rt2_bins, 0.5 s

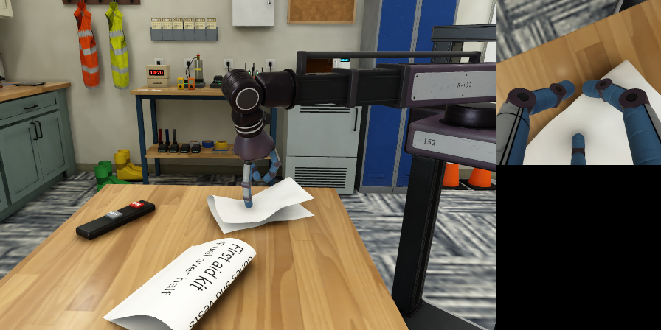R 556 -295 954, -41 -17 -90, 8 97 -22, 55, tips 0 -14 147, 12 7 147, -68 39 147. Camera 1148 289 1260, -65 -69 -31, -73 68 1

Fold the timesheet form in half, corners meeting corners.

0 124 141 126 130 124 77 157 128 128 128 128 128 128 128 128 128
